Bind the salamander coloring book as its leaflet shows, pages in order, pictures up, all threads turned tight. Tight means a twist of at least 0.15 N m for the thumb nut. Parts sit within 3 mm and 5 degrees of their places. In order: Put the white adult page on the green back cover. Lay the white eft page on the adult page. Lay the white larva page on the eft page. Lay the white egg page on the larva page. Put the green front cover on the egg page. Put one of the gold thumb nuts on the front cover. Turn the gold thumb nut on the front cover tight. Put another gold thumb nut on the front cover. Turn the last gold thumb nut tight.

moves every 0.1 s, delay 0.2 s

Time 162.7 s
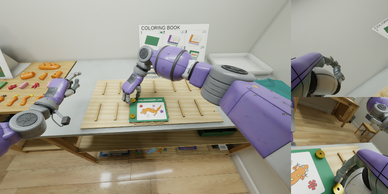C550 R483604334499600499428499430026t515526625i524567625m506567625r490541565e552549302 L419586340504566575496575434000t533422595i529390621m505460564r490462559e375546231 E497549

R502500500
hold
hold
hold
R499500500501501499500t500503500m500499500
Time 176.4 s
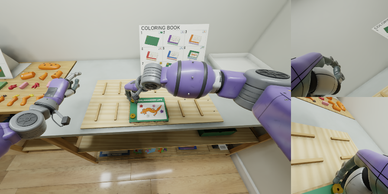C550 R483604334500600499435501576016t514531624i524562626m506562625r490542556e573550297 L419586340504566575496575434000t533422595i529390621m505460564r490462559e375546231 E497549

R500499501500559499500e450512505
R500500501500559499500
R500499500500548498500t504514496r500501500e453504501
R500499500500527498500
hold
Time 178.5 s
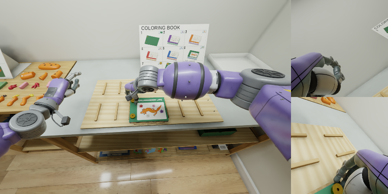C550 R483605334501600499432501573027t515525625i524567626m506566625r490543558e572548298 L419586340504566575496575434000t533422595i529390621m505460564r490462559e374546231 E497549

R500500501499459501500
R500499501499458501500
R499500500500456501500r500500501
R499500499500452501500
R499500499500446500500
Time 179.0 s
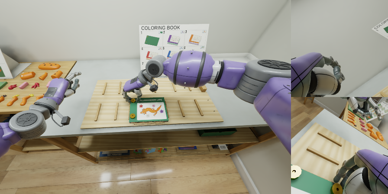C550 R483604335500600500401500515026t516526625i524567626m506567625r490540565e571545299 L419586340504566575496575434000t533422595i529390621m505460564r490462559e374546231 E497549

R500500500500443500500
R500500500500446500500
R500499499500465500500
hold
Rt499501499
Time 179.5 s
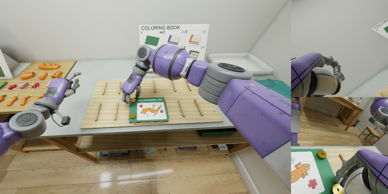C550 R483604334498600499432498426026t516526625i524567626m506567625r490540566e547548302 L419586340504566575496575434000t533422595i529390621m505460564r490462559e375546231 E497549

hold
Rt500505500i499495500m500497500
R500501501i499494500m500495500
Rt500499500i500494500
R500501501500502499500t500499499i500493499m500495500
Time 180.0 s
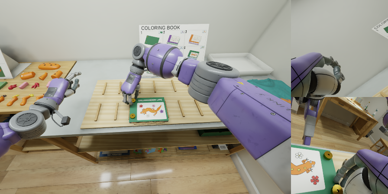C550 R483604334499600499442499419025t515527624i524567626m506567625r490540566e542547303 L419586340504566575496575434000t533422595i529390621m505460564r490462559e375546231 E497549

R500501501500503499500t500504499i500498499m501500500
R501501501500504500500t501509499i499496499m500498499r500500499
R501501501501505500500t501514497i499494498m500496498r500500497
R500500500500511500500t501514496i498492497m500494497
R500500500500520500500i498491497m500493497r500500497e526501500
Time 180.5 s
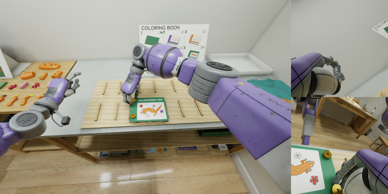C550 R483604335500600499439499421019t515529624i524562626m506563625r490540566e543547303 L419586340504566575496575434000t533422595i529390621m505460564r490462559e375546231 E497549

R500501501500535500500r500500497
R500500501500548500500t503511497i499492498m499495498
R501500501500554501500t503513497m499494498r500500497e555498492
R501500501500552501500r500501497
R500500501500549501500i498491497m500494498
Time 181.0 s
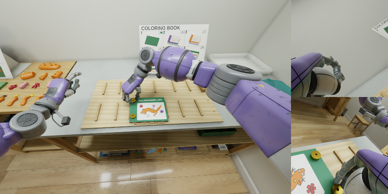C550 R483605335501600500410501457017t514530624i524562626m506562625r490540561e559549301 L419586340504566575496575434000t533422595i529390621m505460564r490462559e375546231 E497549

R500500501500545501500i498490497r500501498
R500501500500541500500e513495497
R500501500500541500500t501513496i498491497m500495498r500501498
R500501500500543500500
R500500501500547500500
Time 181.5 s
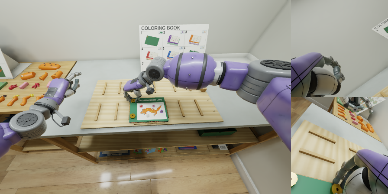C550 R483604335500600500407500537017t515530625i524562626m506561625r490541558e574544299 L419586340504566575496575434000t533422595i529390621m505460564r490462559e375546231 E497549

R500500501500552500500
R500500502501556500500e469515505
R501500502501556500500
R501500502500558500500
R501500501500557499500e449514502
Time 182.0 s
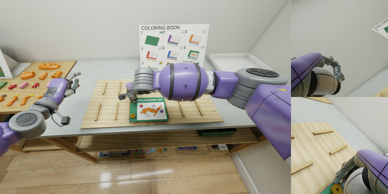C550 R483604335500600499457501590017t515530624i524562626m506561625r490542556e567550299 L419586340504566575496575434000t533422595i529390621m505460564r490462559e375546231 E497549

R501500501500546499500t502516496i499493498m500497499r500501500
R500500500500524499500
R501500501500508499500
R501500501
hold
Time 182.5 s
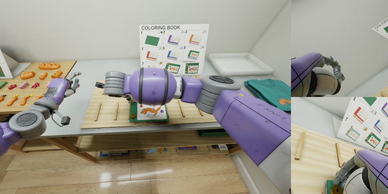C550 R484604335499600500545501590017t514529625i524561625m506561625r490543556e548556300 L419586340504566575496575434000t533422595i529390621m505460564r490462559e375546231 E497549

hold
R500500501500498500500t502508498i499496499m500498499
R500500501499495500500t501500500i500499500m500499500
R500500501499490500500t500499500i500501500m500501500
R500500501500483500500t500499500i500502500m500502500
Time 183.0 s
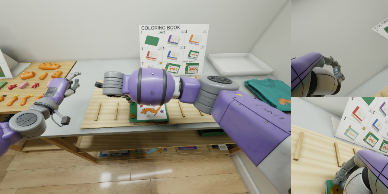C550 R484604335499600500545500589017t514529625i524561626m506561625r490543556e547556300 L419586340504566575496575434000t533422595i529390621m505460564r490462559e375546231 E497549

R500501501500468500500t500499500i500503500m500503500e530490501
R500501500500452500500t500498500i500503500m500503500
R500500500500443500500t500497500i500503500m500503500e548484497
R501500499500441500500
R500500500499442500500
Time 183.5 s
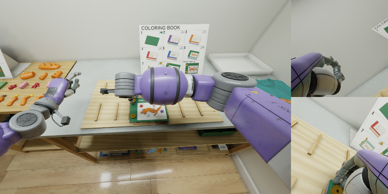C550 R483604335500600500503500600023t515526625i524564626m506564625r490543556e558553300 L419586340504566575496575434000t533422595i529390621m505460564r490462559e375546231 E497549

R500500499499443501500t500501500i500502500m500501500r500499503e525476498
R500500500499448501500r500498504
R501499501500456502500i500501500r500498504
R500499501500459502500t500501500r500499503
R500499501500459501500r500500503
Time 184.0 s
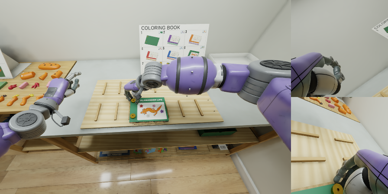C550 R484605334501600499418501557027t515525625i524567626m506566625r490542558e574543299 L419586340504566575496575434000t533422595i529390621m505460564r490462559e374546231 E497549

R499500501500460501500r500500503
R499499501500457501500r500499503e473522503
R499500500500450500500r500499503
R499501499500445500500
R499500499500442500500
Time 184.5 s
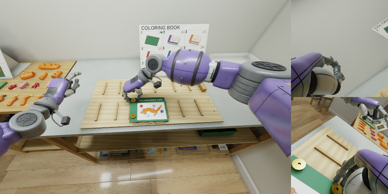C550 R484604335500600500401500488026t515526625i524567626m506567625r490541563e568547300 L419586340504566575496575434000t533422595i529390621m505460564r490462559e374546231 E497549

R500499499500450500500t500501499r500500501
R500499499500471499500
Ri499500500
hold
R500500501
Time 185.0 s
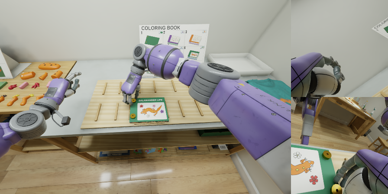C550 R483604334498600499442498419026t515526624i524567626m506567625r490540566e542548302 L419586340504566575496575434000t533422595i529390621m505460564r490462559e375546231 E497549

hold
R500500501500500500500
hold
R500500500
Rt500503500i500495499m500496500
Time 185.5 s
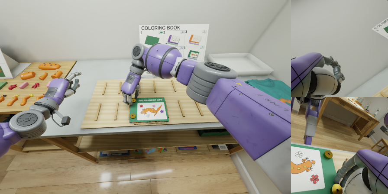C550 R483604335500600500443499418026t515527624i523567626m506567625r490540566e541547302 L419586340504566575496575434000t533422595i529390621m505460564r490462559e375546231 E497549

R500500500500501500500i500494499
Rt500503500i500495500m500495500
R500501500500502500500t500498500i500496500m500495500
R500501500500503500500t500502500i500500499m500499500
R500501500500504500500t501511497i499497498m500496498r500500498
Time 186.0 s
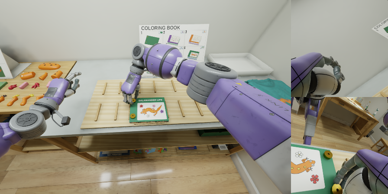C550 R483604335499600499442499419020t515528624i524563625m506563625r490540566e541548302 L419586340504566575496575434000t533422595i529390621m505460564r490462559e375546231 E497549

R501500501500507500500t502521494i499494498m500493496r500500497
R500500500500512500500t502522492i499491497m500491495
R500500500500522500500t502521493i499490497m499489495r500500497e530502500
R500500500500537500500r500500497
R501500501500549500500
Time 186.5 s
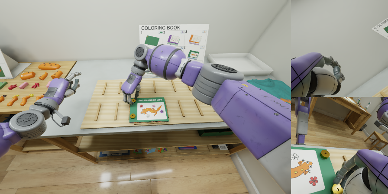C550 R483605335500600500431499428016t515531623i524562624m507563625r490540563e545549302 L419586340504566575496575434000t533422595i529390621m505460564r490462559e375546231 E497549

R501500501500553500500r500500497
R501500501500552501500e544493491
R501499500500547501500i497490497r500501497
R501499500500544501500e522492495
R500500500500543500500
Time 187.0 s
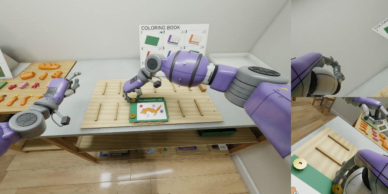C550 R484605335500600500400500502015t514532623i525562625m505561625r490540559e568549299 L419586340504566575496575434000t533422595i529390621m505460564r490462559e375546231 E497549

R500500500500544500500r500501499
R500500500500544500500
R500500501500549501500
R500500501500553500500i498489496r500501499
R500499501500555500500
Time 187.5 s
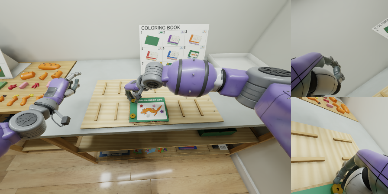C550 R484604334500600499430501571015t514531623i524562625m505561624r490542557e574548297 L419586340504566575496575434000t533422595i529390621m505460564r490462559e375546231 E497549

R500500501500556499500e458514505
R500500501500555499500
R500499500500551499500
R501499500500533499500
hold
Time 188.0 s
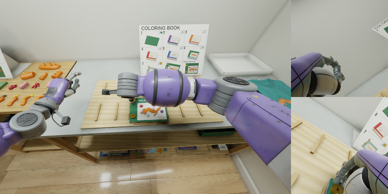C550 R484605335499600499518501598015t514531624i523561625m505561624r490543556e558557299 L419586340504566575496575434000t533422595i529390621m505460564r490462559e375546231 E497549

Rt503517495i499492498m501493498
Rt504519494i498490497m501492497
Rt502515496i499493498m500494498
R500500501500498499500t500504499i499498499m499498499
R500500501500495500500t499500500i500501500m499500500
R501500500500490500500t500499500i499502500m500501500e510494502
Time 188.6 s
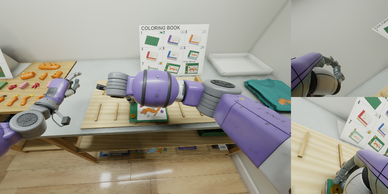C550 R484604334499600500536501593016t515530624i524561625m506561625r490543556e550559299 L419586340504566575496575434000t533422595i529390621m505460564r490462559e375546231 E497549

R501500500500483500500t500499500i500502500m500502500
R500500501500467500500t500499499i500502499m500503499
R500501500500453500500i500502500e541488498
R501500500500446500500i500501500
R500500500499445500500
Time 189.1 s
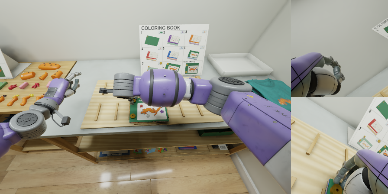C550 R484604335500600500517500598021t515527624i524564625m505563625r490543556e557556299 L419586340504566575496575434000t533422595i529390621m505460564r490462559e375546231 E497549

R500500500499444501500m501501500r500499503e531483496
R500500499499446501500m501501501r500499504e520477500
R500499500500451502500t500500501i500501501m501501501r500499505
R500499501500455502500m500501501r500499504
R500500501500458501500
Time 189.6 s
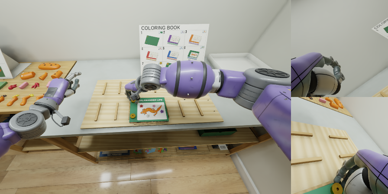C550 R484605334501600499425501566023t515527623i524565625m505565624r490542558e574548298 L419586340504566575496575434000t533422595i529390621m505460564r490462559e374546231 E497549

R499499501500457501500r500499502
R498500500499455501500
R499500500499451501500m501501500r500500502
R499500500500447500500t500499500i500501500r500500502e452503509
R499500499501446500500r500500502
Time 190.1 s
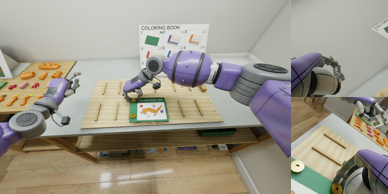C550 R484604335500600500400500503024t515527624i524566626m505566625r490541563e569547299 L419586340504566575496575434000t533422595i529390621m505460564r490462559e374546231 E497549

R499500499501447500500
R499500499500462500500r500500501
R500499499500482499500r500500501
R501500500
hold
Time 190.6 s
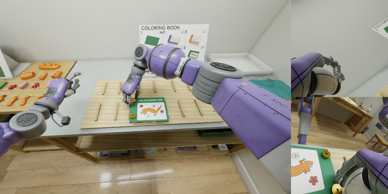C550 R483604334498600499439498420026t515526624i524567626m506567625r490540565e543547302 L419586340504566575496575434000t533422595i529390621m505460564r490462559e375546231 E497549

Rt500502500i500497500m500498500
Rt500505500i500494500m500495500
R501501501m500495500
Rt501500500i500494500m500495500
Ri500499500
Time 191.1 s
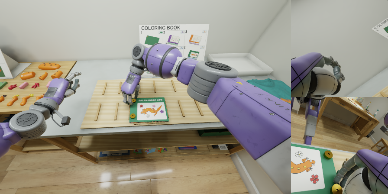C550 R483604334499600500443499418024t515527624i524566626m506566625r490540566e541547303 L419586340504566575496575434000t533422595i529390621m505460564r490462559e375546231 E497549

Rt501508498i499494498m500496498
Rt502519494i498491496m499493496r500500497
Rt502526491i498486495m499489494
Rt503524492m499489495r500500497
Rr500500497
R500500500500503500500t503522492
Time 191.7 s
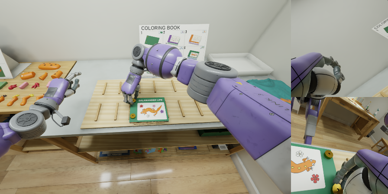C550 R484605335499600500443500418016t515531624i524562625m506561625r490540564e541547302 L419586340504566575496575434000t533422595i529390621m505460564r490462559e375546231 E497549

R500500500500506500500r500500497
R500500500500512500500e517500501
R500500500500517500500t504522492r500501497
R500500501500527500500
R501500501500537500500
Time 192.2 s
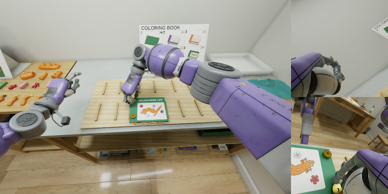C550 R484605335500600500436500423015t514531624i525561625m506561625r490540560e545547303 L419586340504566575496575434000t533422595i529390621m505460564r490462559e375546231 E497549

R501500501500544501500r500501498e549500494
R501500501500546501500
R501500501500546501500
R501500502500546500500
R501500502500544500500t509521492i496487495m500488495r500501500
